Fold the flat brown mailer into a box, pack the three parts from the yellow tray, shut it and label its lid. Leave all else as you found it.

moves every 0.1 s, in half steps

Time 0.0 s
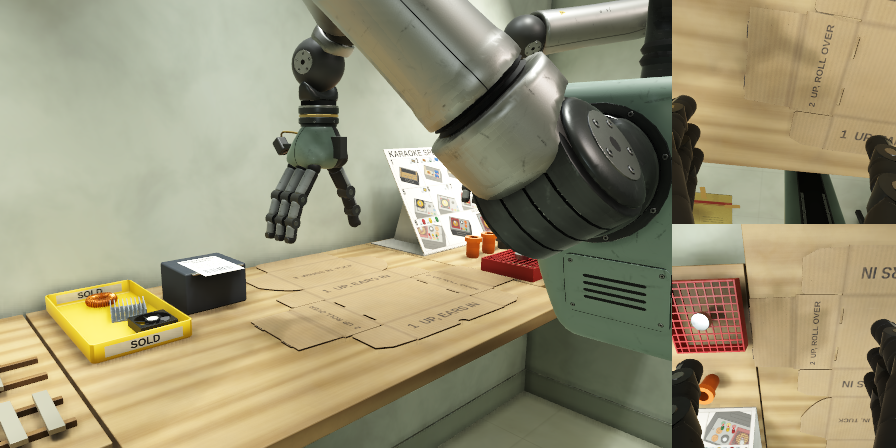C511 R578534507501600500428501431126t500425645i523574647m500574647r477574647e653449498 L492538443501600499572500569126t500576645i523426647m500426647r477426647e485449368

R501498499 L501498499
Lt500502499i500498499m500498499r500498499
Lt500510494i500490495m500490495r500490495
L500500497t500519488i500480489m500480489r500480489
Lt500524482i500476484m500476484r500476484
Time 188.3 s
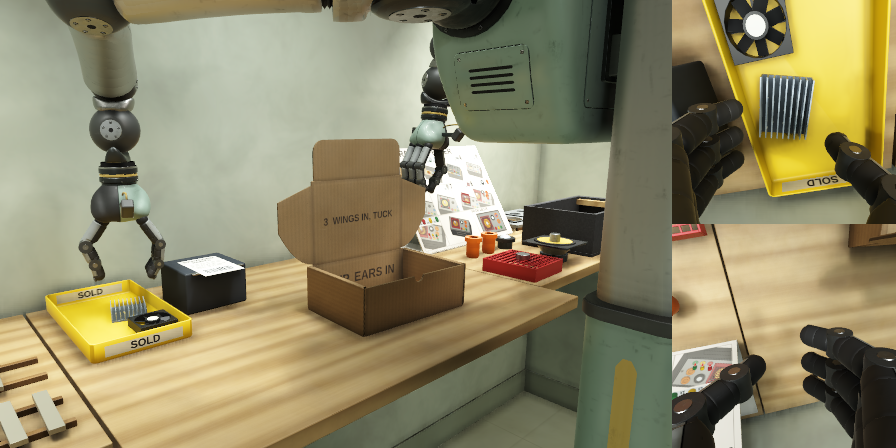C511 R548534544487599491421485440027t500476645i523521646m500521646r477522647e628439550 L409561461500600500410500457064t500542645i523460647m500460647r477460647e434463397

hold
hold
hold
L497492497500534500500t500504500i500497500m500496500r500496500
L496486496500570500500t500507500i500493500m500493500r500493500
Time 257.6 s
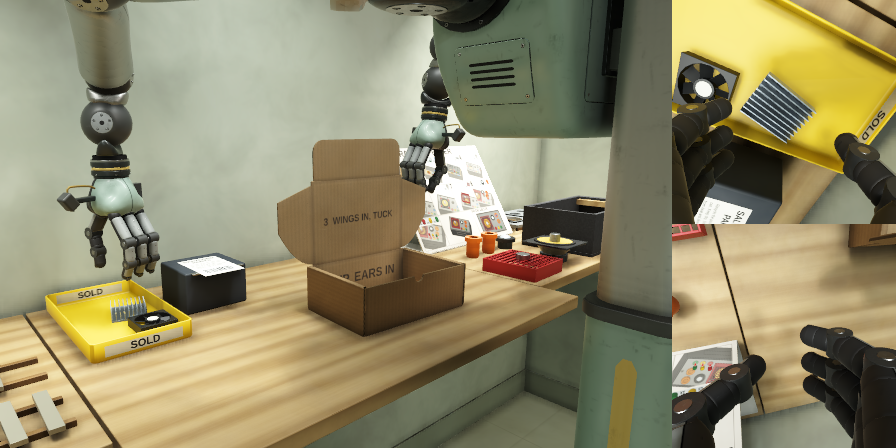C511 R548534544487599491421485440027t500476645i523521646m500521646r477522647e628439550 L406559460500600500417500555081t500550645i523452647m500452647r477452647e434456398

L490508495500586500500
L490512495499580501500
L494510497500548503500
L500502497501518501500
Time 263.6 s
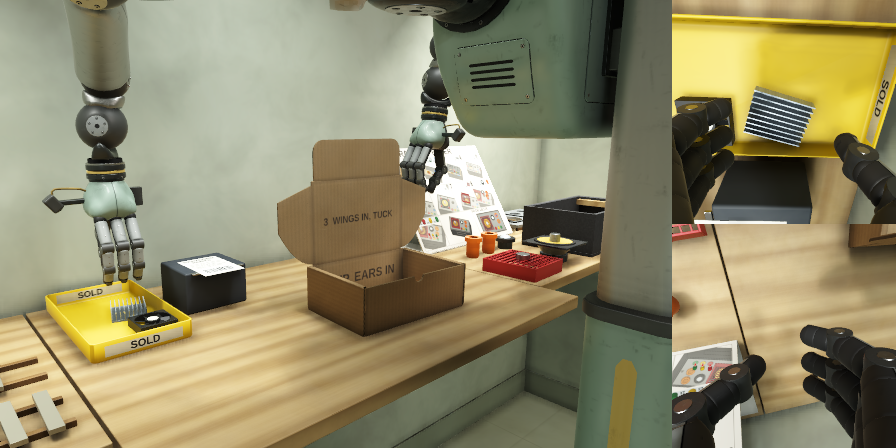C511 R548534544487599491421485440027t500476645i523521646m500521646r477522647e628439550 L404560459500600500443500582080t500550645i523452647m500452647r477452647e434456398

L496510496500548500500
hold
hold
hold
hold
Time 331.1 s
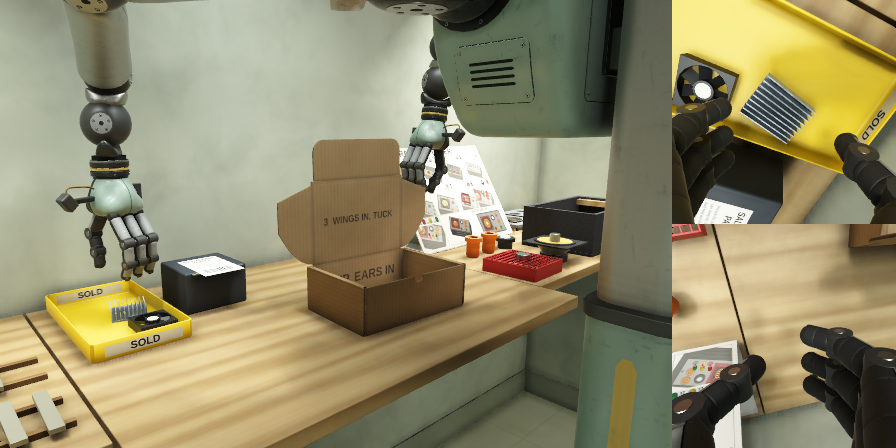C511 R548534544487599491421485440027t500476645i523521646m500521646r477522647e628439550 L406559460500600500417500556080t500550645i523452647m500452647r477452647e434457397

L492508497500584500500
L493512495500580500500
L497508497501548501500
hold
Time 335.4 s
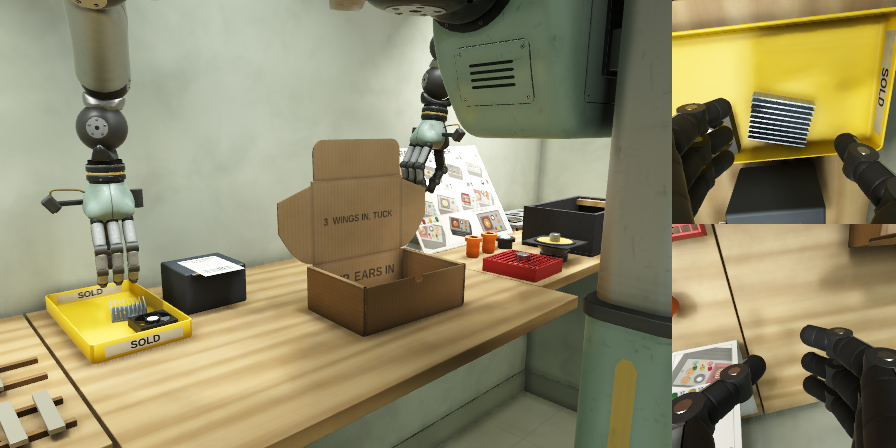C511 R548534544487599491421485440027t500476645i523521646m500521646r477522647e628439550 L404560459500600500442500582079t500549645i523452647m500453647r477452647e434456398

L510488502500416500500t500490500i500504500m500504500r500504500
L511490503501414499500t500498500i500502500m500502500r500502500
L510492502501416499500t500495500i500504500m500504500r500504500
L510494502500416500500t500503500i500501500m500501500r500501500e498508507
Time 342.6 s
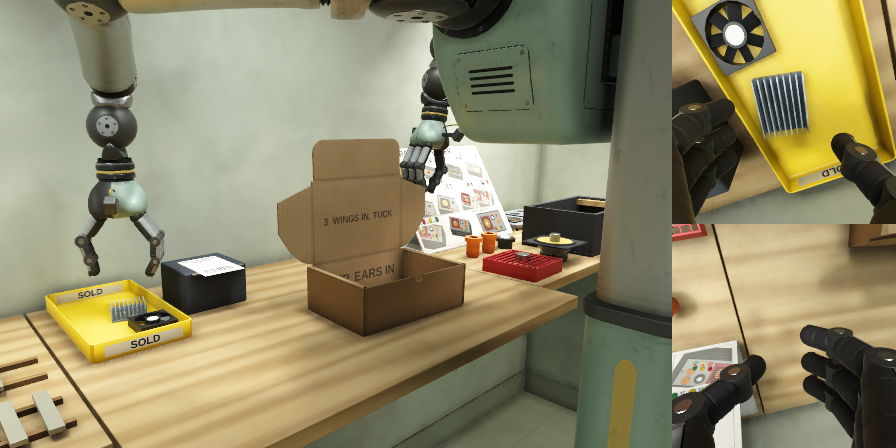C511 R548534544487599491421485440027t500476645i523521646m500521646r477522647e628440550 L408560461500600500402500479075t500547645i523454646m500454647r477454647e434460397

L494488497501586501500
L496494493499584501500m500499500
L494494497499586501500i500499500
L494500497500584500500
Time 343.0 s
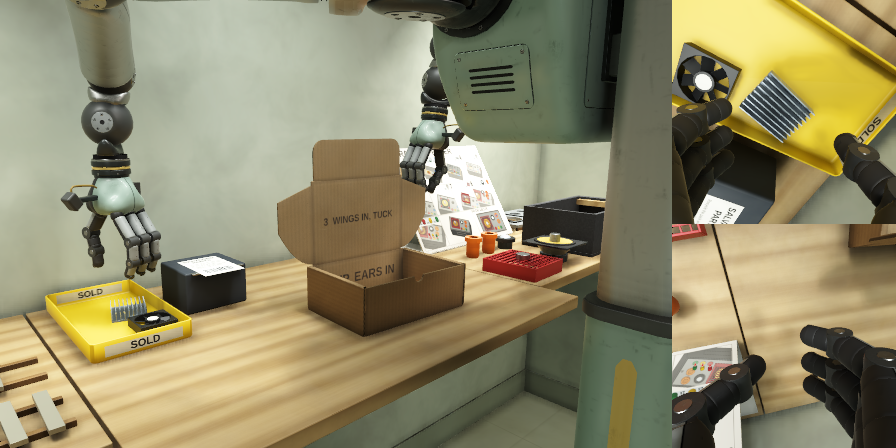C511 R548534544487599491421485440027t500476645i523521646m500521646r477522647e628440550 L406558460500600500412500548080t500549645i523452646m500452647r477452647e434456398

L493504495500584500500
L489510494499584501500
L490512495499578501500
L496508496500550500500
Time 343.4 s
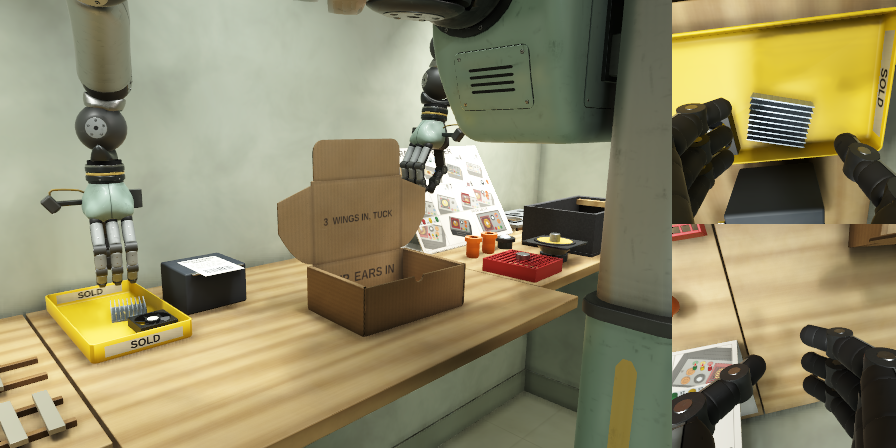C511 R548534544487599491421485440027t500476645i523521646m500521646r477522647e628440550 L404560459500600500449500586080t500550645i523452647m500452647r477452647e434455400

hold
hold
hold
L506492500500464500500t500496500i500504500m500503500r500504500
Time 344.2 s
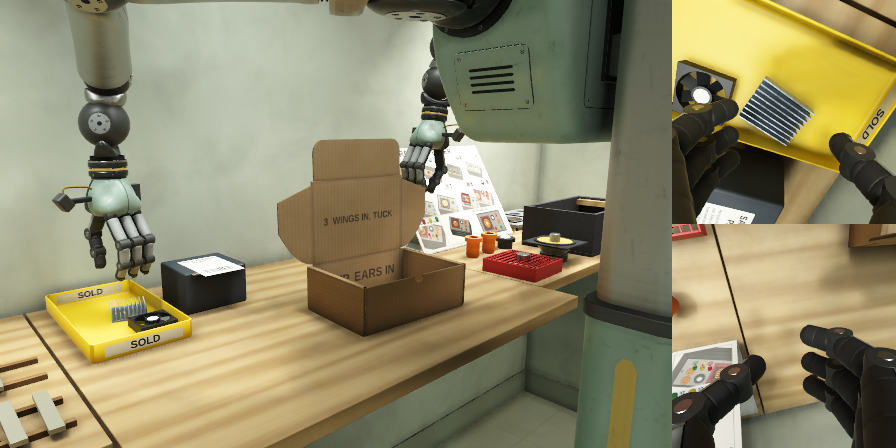C511 R548534544487599491421485440027t500476645i523521646m500521646r477522647e628440550 L405559460500600500415500553072t500545645i523457646m500456647r477457647e434457398

L510494502500416500500t500498500
L511500501500416500500t500499500i500501500m500501500r500501500
L513504502503418500500t500494500i500503500m500503500r500503500e499508501
L513510502501416499500t500499500i500501500m500501500r500501500e501512504
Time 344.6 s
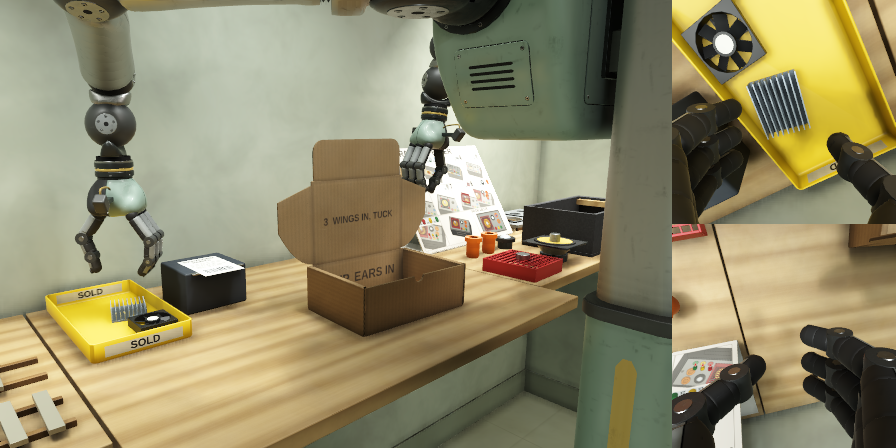C511 R548534544487599491421485440027t500476645i523521646m500521646r477522647e628439550 L407559461500600500401500485065t500543645i523460647m500460647r477460647e434459397

L513512502500424500500t500497500i500502500m500502500r500502500
L510512499500452500500t500501500i500499500m500499500r500499500
L503500500500482500500t500500501
L501498499t500501500
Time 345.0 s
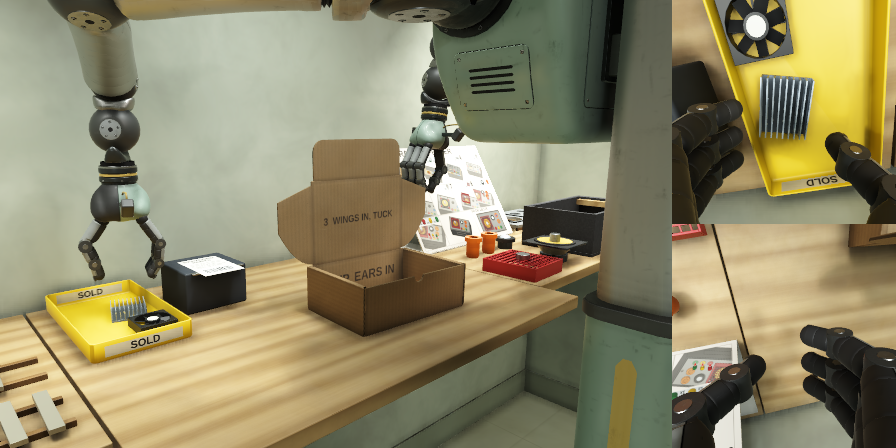C511 R548534544487599491421485440027t500476645i523521646m500521646r477522647e628440550 L409561461500600500410500457065t500542645i523460646m500460647r477460647e434462397

Lt500499500
L501498499500506500500t500502500i500498500m500498500r500498500
L499492499500534500500t500505500i500494500m500495500r500494500
L496486496501566501500t500508500i500492500m500492500r500492500
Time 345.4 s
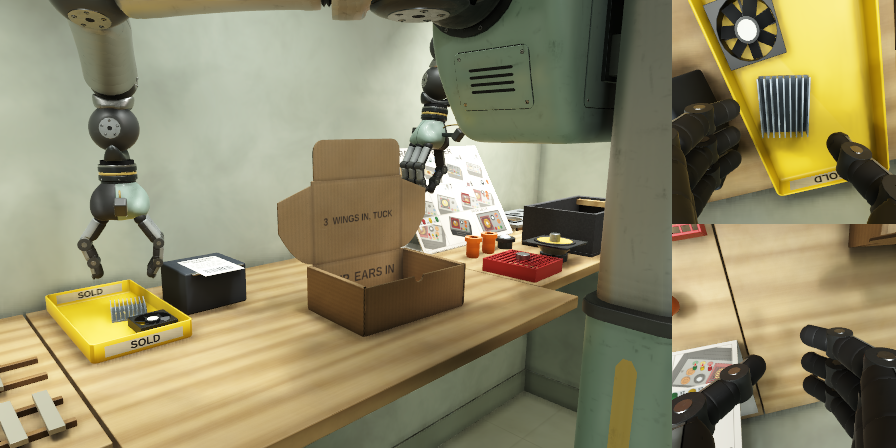C511 R548534544487599491421485440027t500476645i523521646m500521646r477522647e628440550 L408560461500600500404500473070t500545645i523457647m500457647r477457647e434461397

L495486494501582501500
L495490494500586500500m500496500
L494492497499582501500
L494494497499584501500e502482514
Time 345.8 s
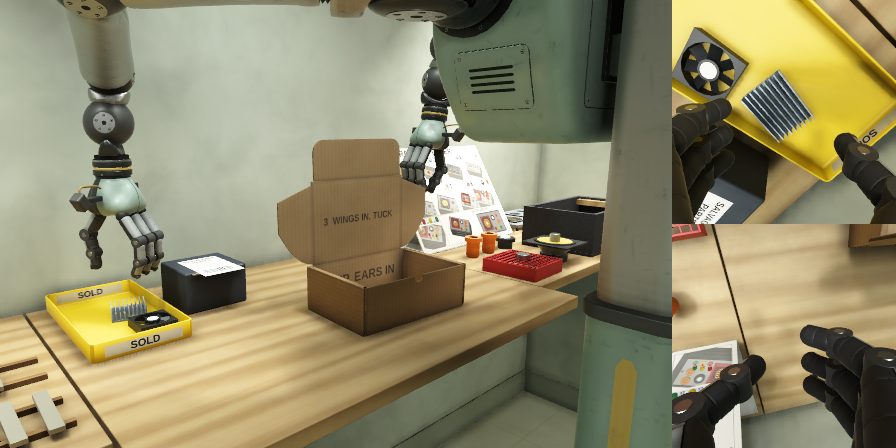C511 R548534544487599491421485440027t500476645i523521646m500521646r477522647e628440550 L407558460500600500406500535080t500550645i523452647m500452647r477452647e434458397

L493500495500584500500
L490502495500584500500
L490508495500584500500
L492512494499578501500
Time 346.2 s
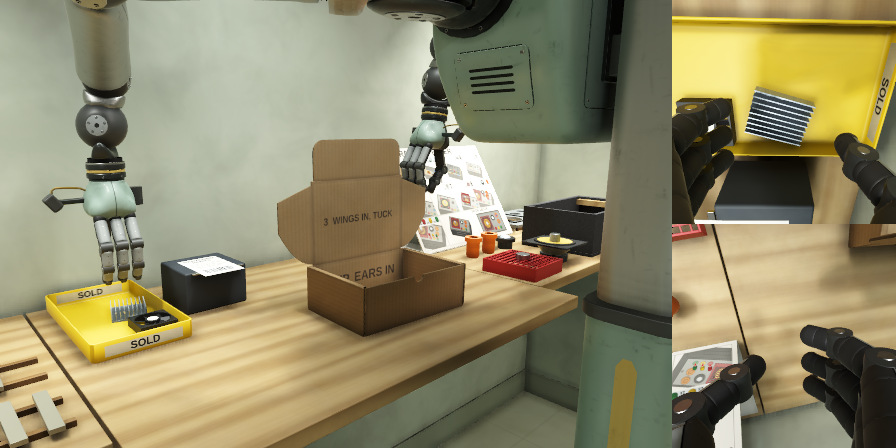C511 R548534544487599491421485440027t500476645i523521646m500521646r477522647e628440550 L404560459501600500444500583081t500550645i523452647m500452647r477452647e434456398

L496510496501548501500
L500502497501518501500
hold
hold
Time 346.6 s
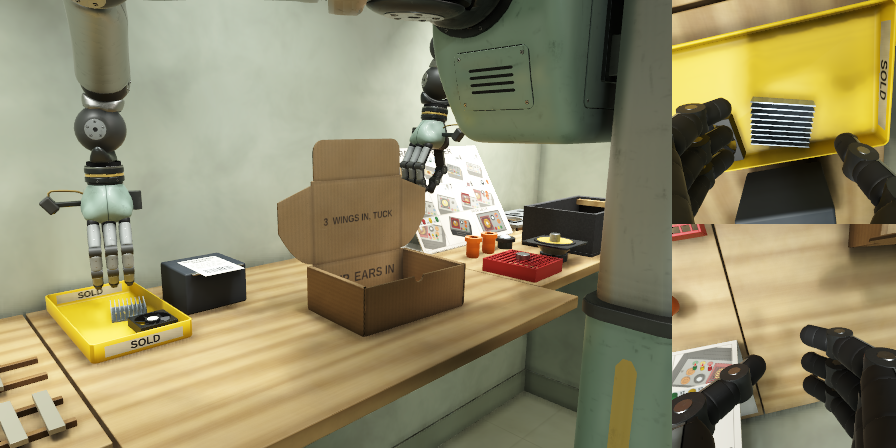C511 R548534544487599491421485440027t500476645i523521646m500521646r477522647e628440550 L404561459500600500457500590081t500550645i523452647m500452647r477452647e434456398

L506492500500464500500t500497500i500502500m500501500r500502500
L507488502500430500500i500501500r500501500
L510488502500418500500t500490499i500505500m500504500r500505500e500506503
L510490502501418499500t500498500i500502500m500503500r500502500e499502501
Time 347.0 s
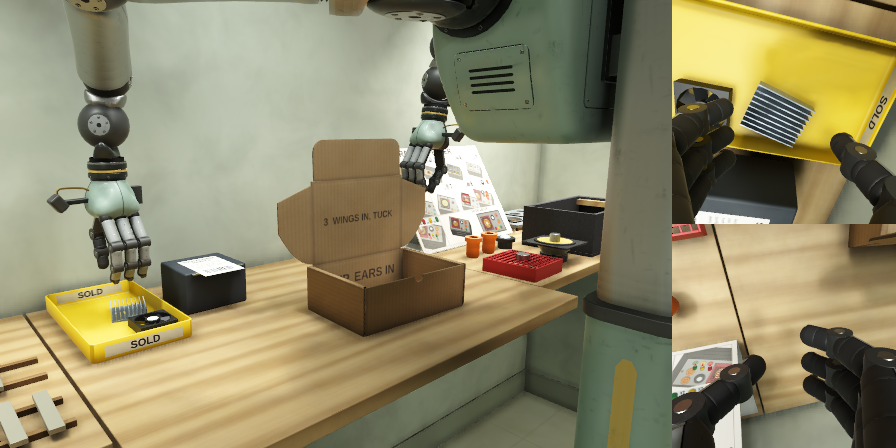C511 R548534544487599491421485440027t500476645i523521646m500521646r477522647e628440550 L405559459500600500425500566076t500547645i523453646m500453647r477453647e434456397

L510490502501416499500t500496500i500504500m500503500r500503500
L510494502500416500500t500488499i500508500m500508500r500508500
L511500503500416500500t500502500i500500501m500501500r500501500
L513504502501416499500i500498500m500499500r500498500
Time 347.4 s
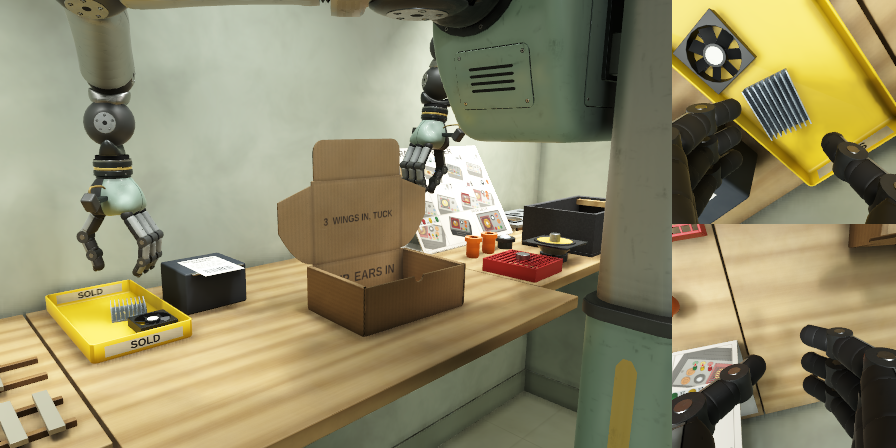C511 R548534544487599491421485440027t500476645i523521646m500521646r477522647e628440550 L407558460500600500400500509063t500539645i523459647m500459647r477459647e434458397

L513510502501416499500r500496500
L513514502500424500500
L510510502500452500500
Lm500499500
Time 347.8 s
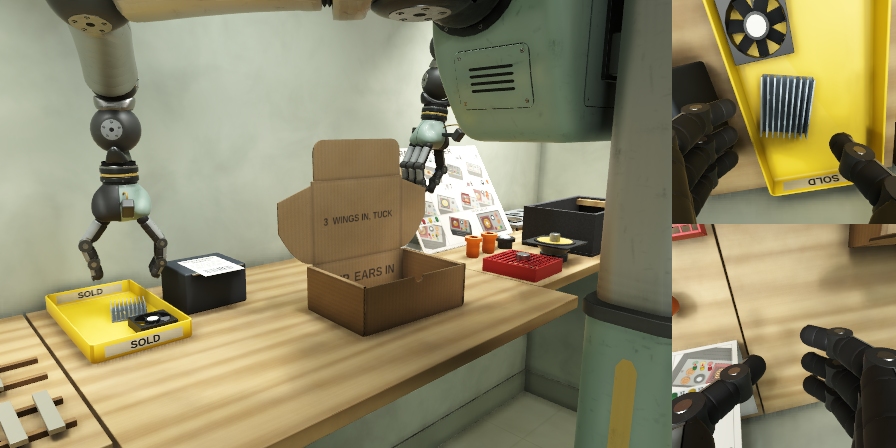C511 R548534544487599491421485440027t500476645i523521646m500521646r477522647e628440550 L409561461500600500410500457073t500546645i523455647m500456647r477455647e434462396

hold
L501496499500500500500
hold
L501496499500506500500t500502500i500498500m500498500r500498500
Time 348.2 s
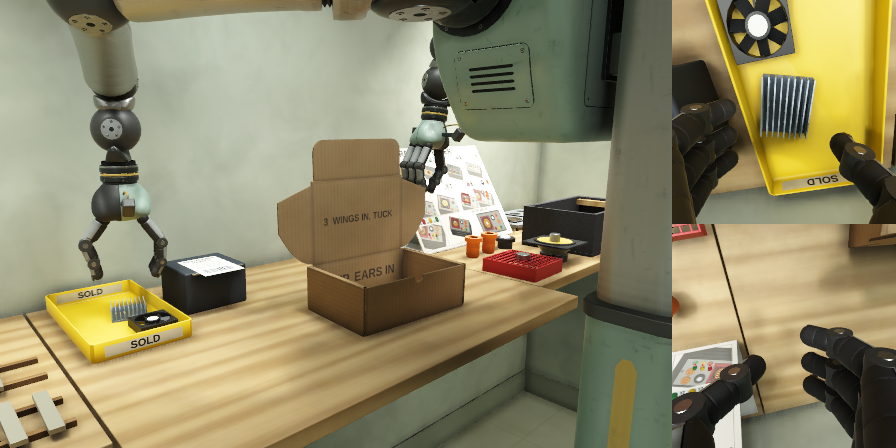C511 R548534544487599491421485440027t500476645i523521646m500521646r477522647e628440550 L409561461500600500410500457073t500546645i523455647m500455647r477455647e434462397

L497492497500536500500t500504500i500496500m500496500r500496500
L496488496500566500500e497482508
L495488494500582500500i500498500
L494488497499584501500
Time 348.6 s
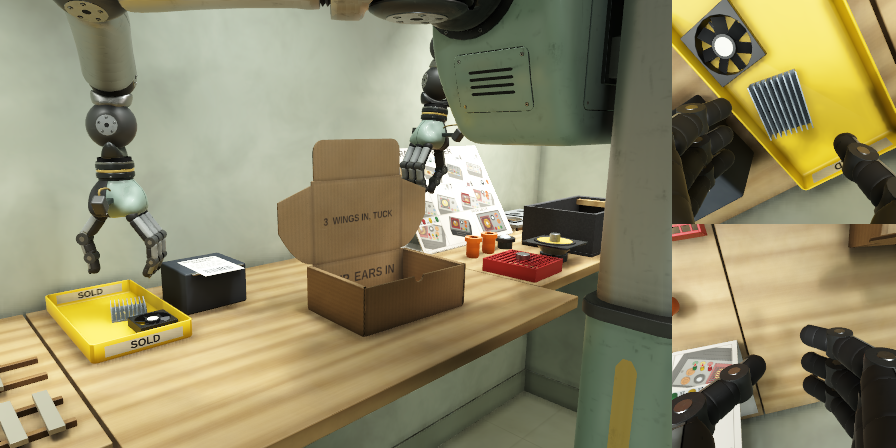C511 R548534544487599491421485440027t500476645i523521646m500521646r477522647e628440550 L408559460500600500400500497080t500549645i523452647m500452647r477452647e434459397

L493490495499584501500
L494494497500584500500
L493500495500584500500
L490504495500584500500
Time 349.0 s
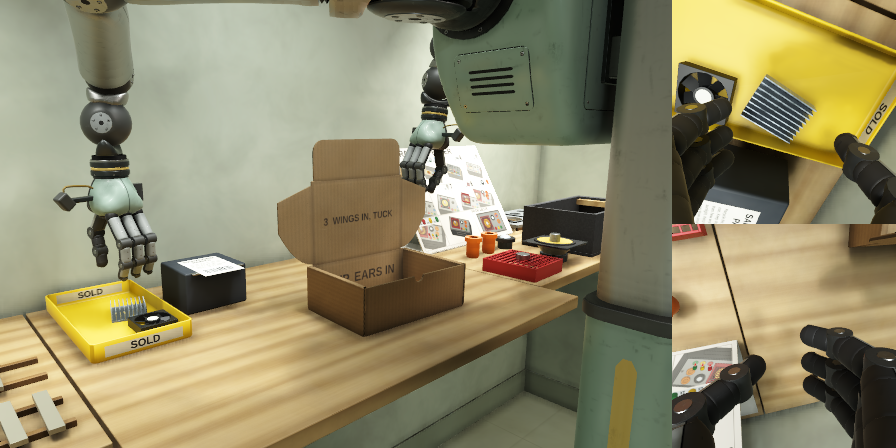C511 R548534544487599491421485440027t500476645i523521646m500521646r477522647e628440550 L406559460500600500422500563081t500550645i523452647m500452647r477452647e434457397

L489510494500584500500e499488514
L490512495501576501500
L497508497501548501500
L500502497
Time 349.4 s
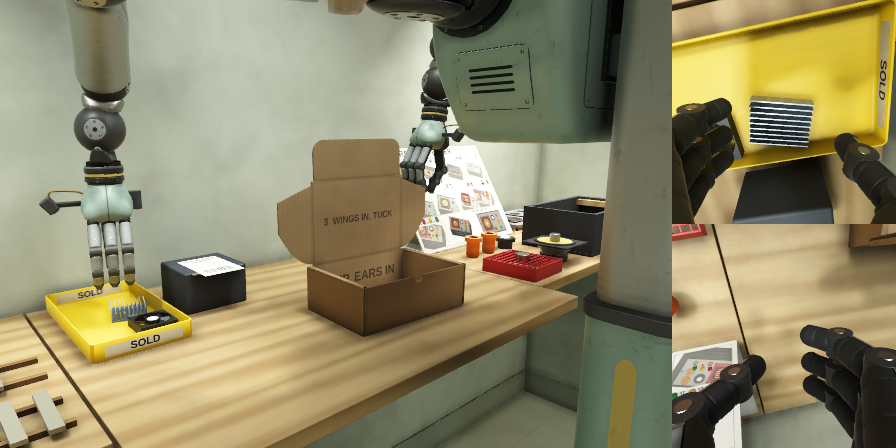C511 R548534544487599491421485440027t500476645i523521646m500521646r477522647e628440550 L404561459500600501457500590081t500550645i523452647m500452647r477452647e434455399

hold
hold
L506492500500464500500t500497500i500502500m500501500r500502500
L508486500500430500500t500494500i500505500m500505500r500505500
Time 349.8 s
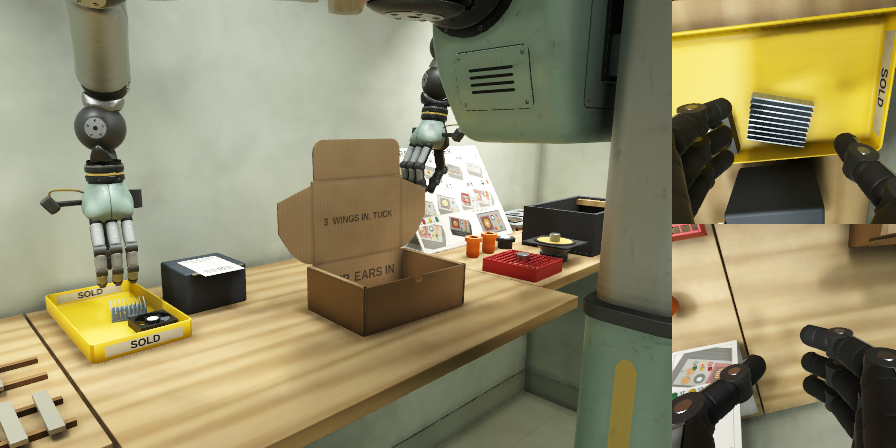C511 R548534544487599491421485440027t500476645i523521646m500521646r477522647e628440550 L404560459500600501442500581079t500549645i523453647m500452647r477452647e434455398

L510486502500416500500
L511490501500414500500i500505500m500505500r500505500
L510492502500414500500i500504500m500505500r500504500
L510496502501416499500
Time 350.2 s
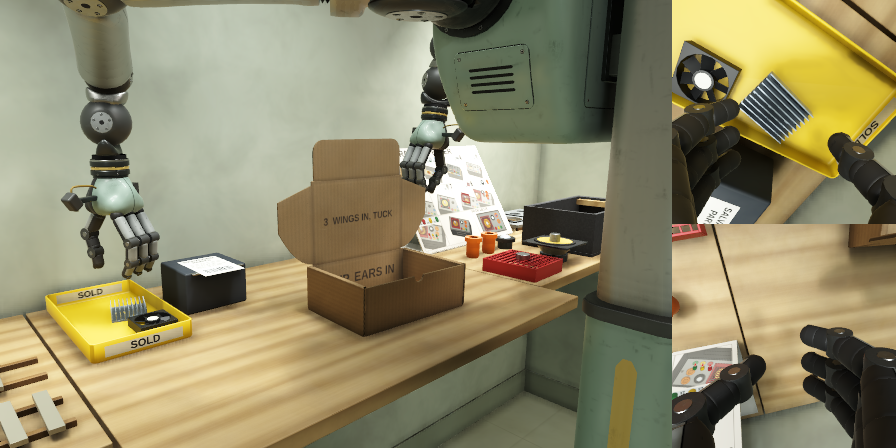C511 R548534544487599491421485440027t500476645i523521646m500521646r477522647e628440550 L406558460500600500405500531069t500544645i523458647m500458647r477458647e434458397

L511500503501416499500t500500499i500501500m500501500r500501500e500506506
L514504503500414500500t500494500i500503500m500502500r500503500e498510510
L514508503500416500500t500499500i500501500m500501500r500501500e500518508
L513514502500422500500t500497500i500502500m500502500r500502500e501522507
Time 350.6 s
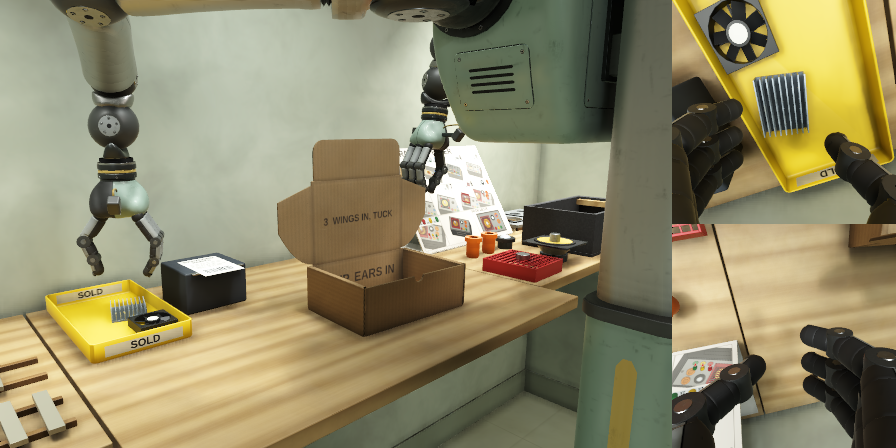C511 R548534544487599491421485440027t500476645i523521646m500521646r477522647e628440550 L408560461500600500405500469065t500542645i523460647m500460647r477460647e434460397

L507508502501450499500t500501500i500499500m500500499r500499500e500512508
Lm500499500r500499500
Lm500499500r500499500
L503498497r500501500
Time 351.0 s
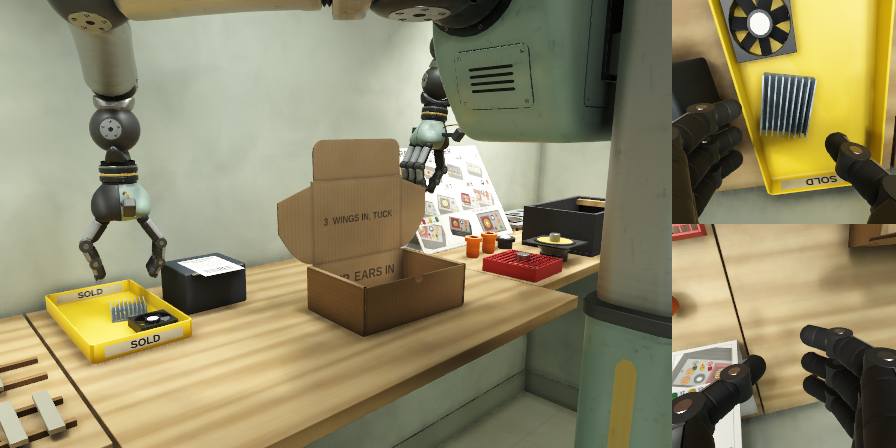C511 R548534544487599491421485440027t500476645i523521646m500521646r477522647e628440550 L409561461500600500411500455065t500542645i523459647m500459647r477459647e434462397

Lr500501500
L501498499500506500500t500502500i500498500m500498500r500498500
L499492499499536501500t500505500i500495500m500495500r500495500
L496486496499568501500t500508500i500493500m500492500r500492500
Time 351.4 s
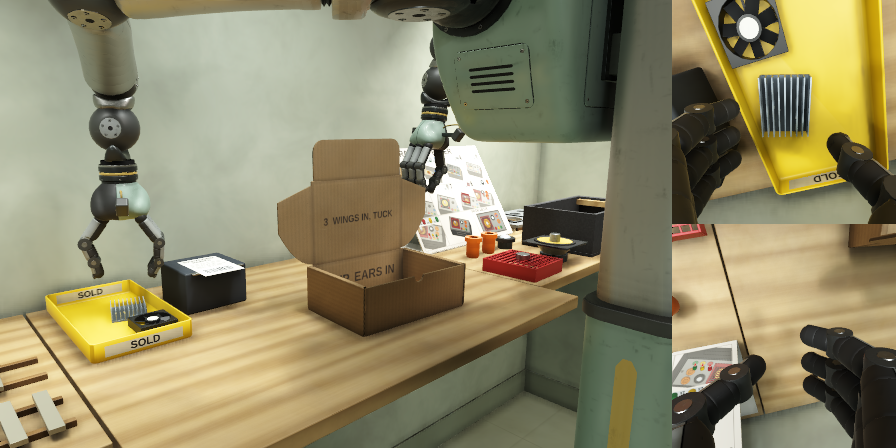C511 R548534544487599491421485440027t500476645i523521646m500521646r477522647e628440550 L409560461500600500406500465068t500544645i523458647m500458647r477458647e434461397

L495486494500582500500i500494500m500494500
L493490495500584500500
L494492497500584500500t500502500
L494494497499584501500e498482510
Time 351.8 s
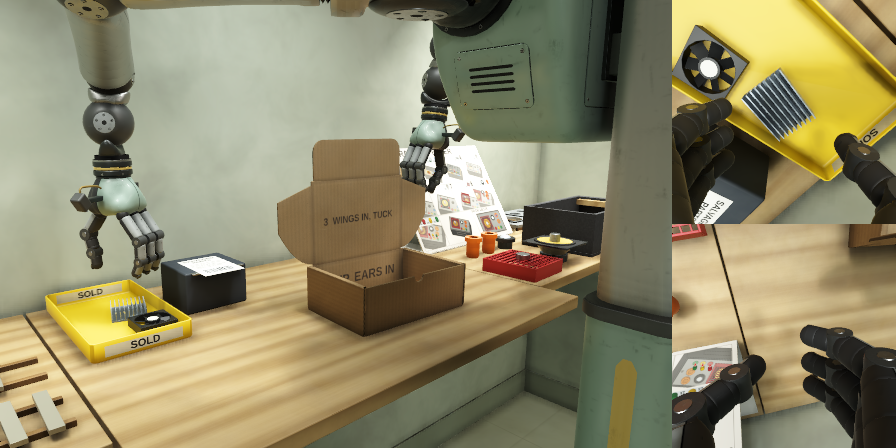C511 R548534544487599491421485440027t500476645i523521646m500521646r477522647e628440550 L407558460500600500406500534080t500550645i523452647m500452647r477452647e434458397

L492500494499584501500
L490502495500584500500
L490508495500584500500
L492514494501580501500
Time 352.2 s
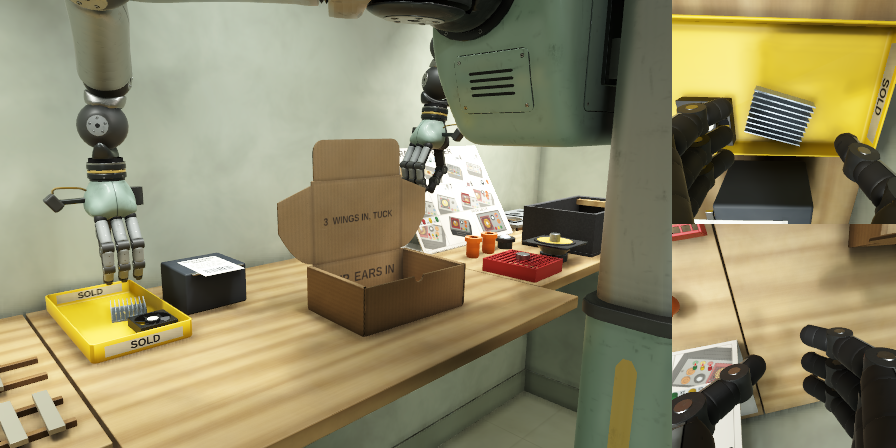C511 R548534544487599491421484440027t500476645i523521646m500521646r477522647e628440550 L405559460500600500438501578080t500550645i523452647m500452647r477452647e434456399

L496508496501550501500
L499502496500518500500
L501498499
hold
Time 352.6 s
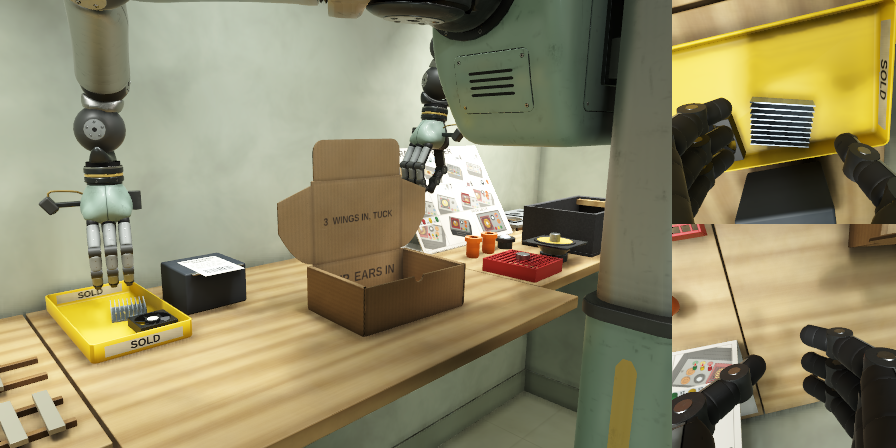C511 R548534544487599491421485440027t500476645i523521646m500521646r477522647e628440550 L404561459501600500457500591080t500550645i523452647m500452647r477452647e434456399

L503496500500492500500t500497500i500502500m500502500r500502500
L506492500500464500500t500494500i500505500m500505500r500505500
L508488500500434500500e499500501
L510486499500416500500i500505500m500505500r500505500
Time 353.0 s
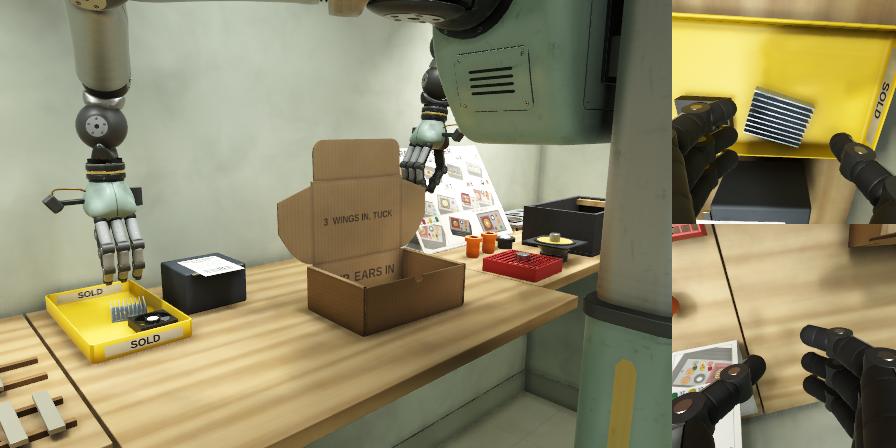C511 R548534544487599491421485440027t500476645i523521646m500521646r477522647e628440550 L405559459500600500430500571072t500545645i523456647m500456647r477456647e434456398

L510488502500414500500i500504500m500504500r500504500
L511494501500414500500
L510494502500414500500t500498500i500501500m500501500r500501500
L510500502500416500500t500491500i500504500m500504500r500504500
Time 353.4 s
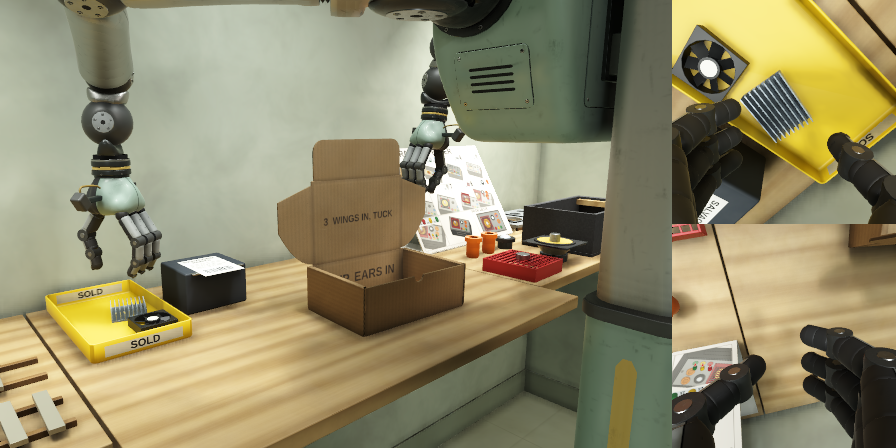C511 R548534544487599491421485440027t500476645i523521646m500521646r477522647e628440550 L406558460500600500403500523068t500544645i523459647m500459647r477459647e434458397

L511504503501416499500t500499500i500501500m500501500r500501500
L514510503501416499500t500499500
L513512502500420500500t500502500m500499500
L508510500500448500500e499506511
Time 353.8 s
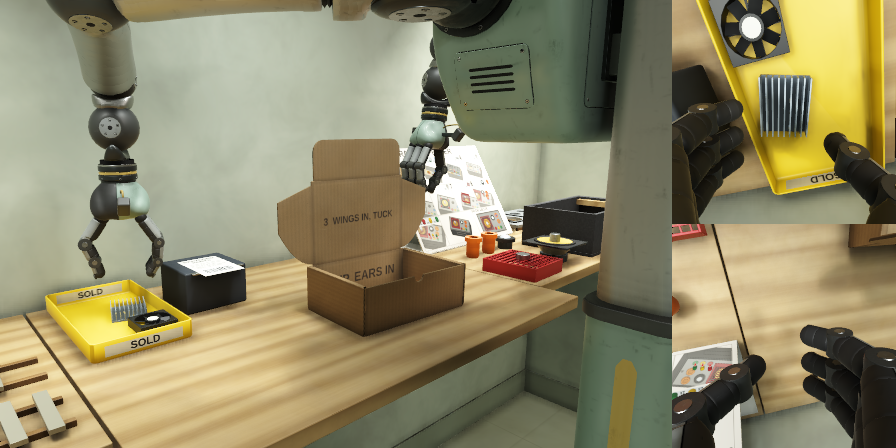C511 R548534544487599491421485440027t500476645i523521646m500521646r477522647e628440550 L409561461500600500410500457064t500541645i523460647m500460647r477460647e434462396

Le501498507
hold
hold
L499492499500536500500t500502500i500498500m500498500r500498500
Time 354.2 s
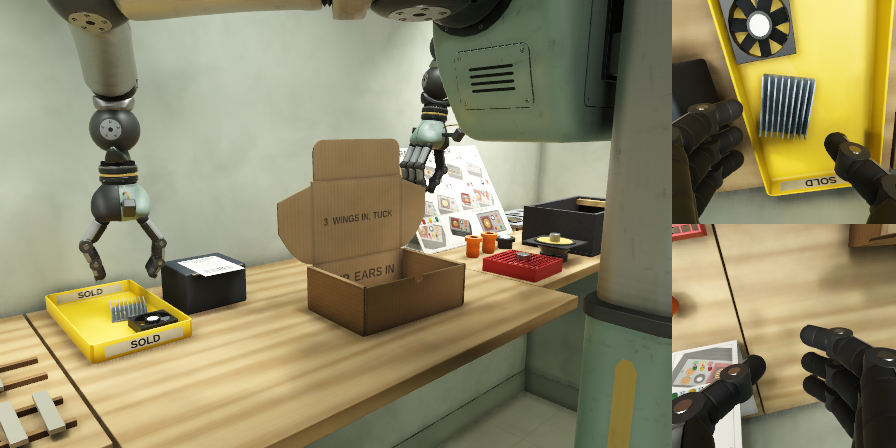C511 R548534544487599491421485440027t500476645i523521646m500521646r477522647e628440550 L409561461500600500409500458064t500542645i523460647m500460647r477460647e434462397

L497486497500570500500t500505500i500495500m500495500r500495500
L494486497499584501500t500508500i500492500m500492500r500492500
L493488495499586501500i500493500
L494492497500584500500
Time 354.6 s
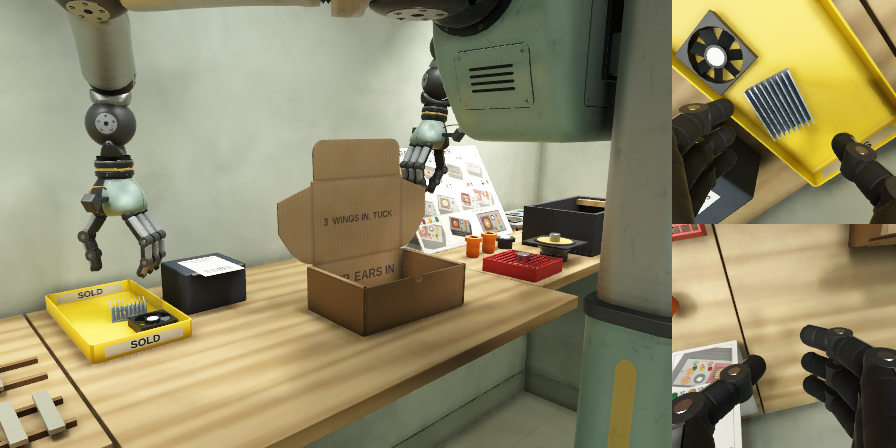C511 R548534544487599491421485440027t500476645i523521646m500521646r477522647e628440550 L407558460500600500402500519078t500548645i523453647m500453647r477453647e434459397

L493494495501582501500
L493498495501584501500e502482509
L490504495500586500500
L490510495499584501500
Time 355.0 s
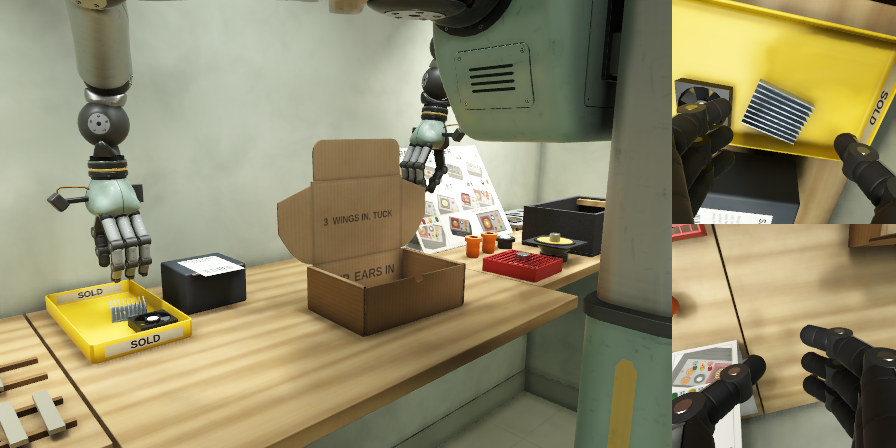C511 R548534544487599491421485440027t500476645i523521646m500521646r477522647e628440550 L405559460500600500426500568080t500549645i523452647m500452647r477452647e434456398

L490514495499578501500
L496508496500550500500
L500500497
L501498499501502501500
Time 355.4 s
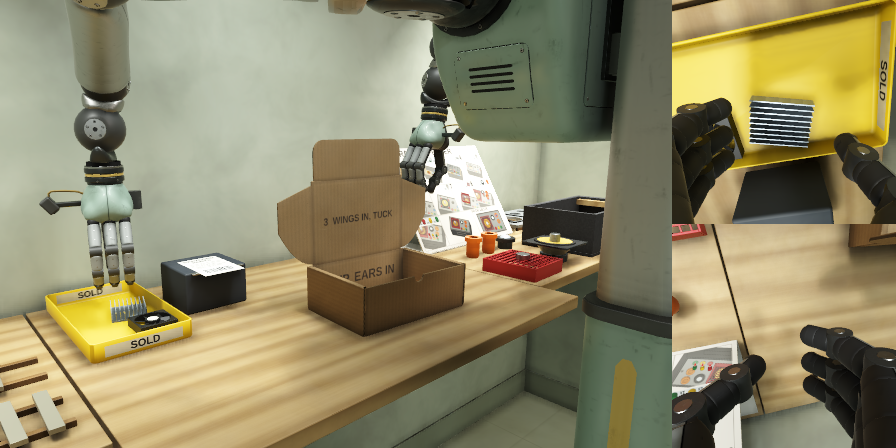C511 R548534544487599491421485440027t500476645i523521646m500521646r477522647e628440550 L404561459500600500456500590080t500550645i523452647m500452647r477452647e434455399

hold
hold
L506492500500464500500t500497500i500502500m500502500r500502500
L508486500500430500500i500501500m500501500r500501500
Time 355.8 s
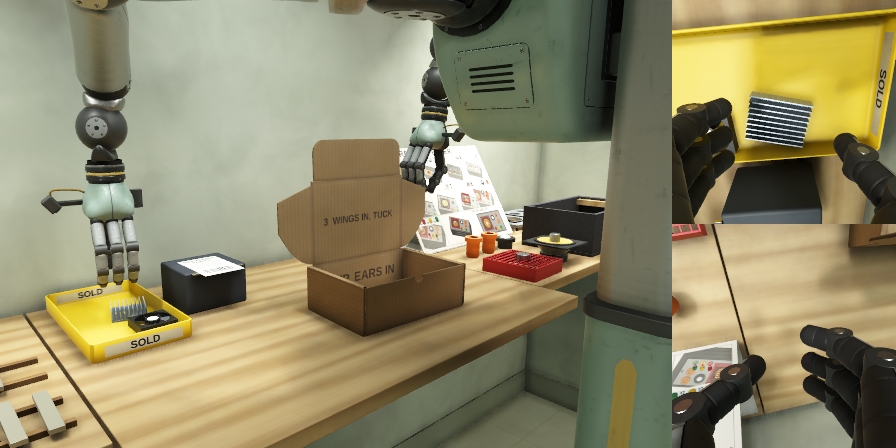C511 R548534544487599491421485440027t500476645i523521646m500521646r477522647e628440550 L404560460500600500441500581078t500549645i523453647m500453647r477453647e434456399

L510486502500418500500t500490500i500504500m500504500r500504500
L510490502501416499500t500499500i500502500m500502500r500502500
L510492502501416499500t500495500i500504500m500504500r500504500
L510496502500414500500t500503500i500501500m500501500r500501500
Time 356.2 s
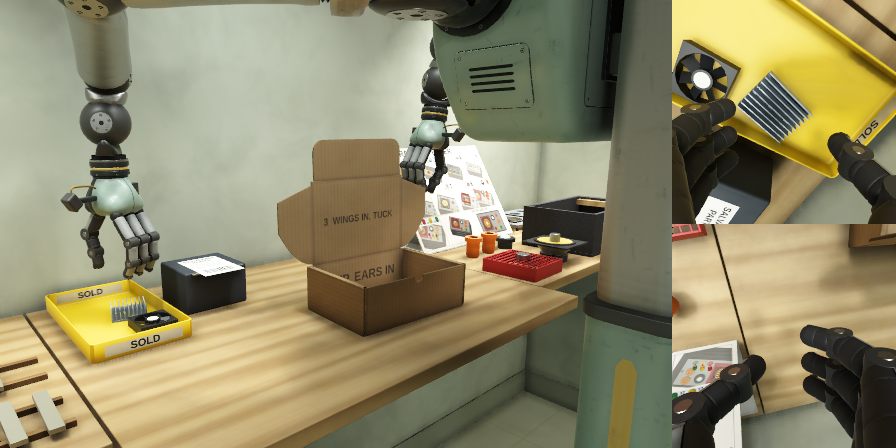C511 R548534544487599491421485440027t500476645i523521646m500521646r477522647e628440550 L406558460500600500405500531071t500544645i523456647m500456647r477456647e434458397

L510500502500416500500e501506507
L513504502501416499500i500499500m500499500r500499500
L513508505501418499500
L513514502500420500500
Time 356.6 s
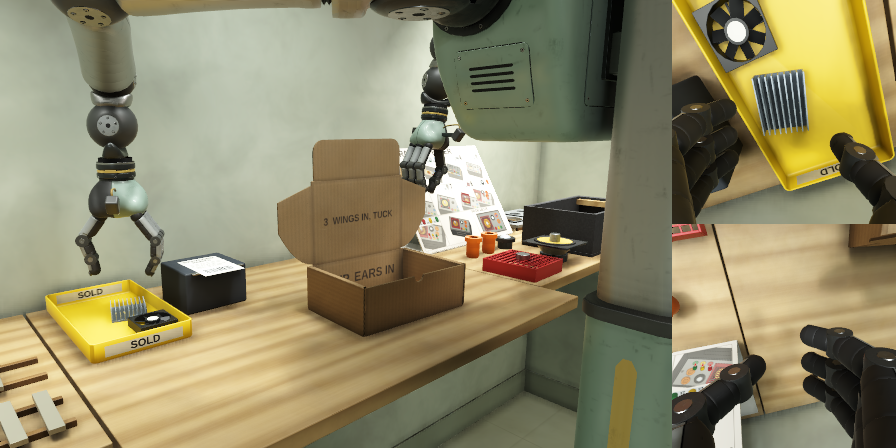C511 R548534544487599491421485440027t500476645i523521646m500521646r477522647e628440550 L408560461500600500405500469073t500546645i523455647m500455647r477455647e434460397

L508510500500450500500
L504502499500482500500
L501498499
hold
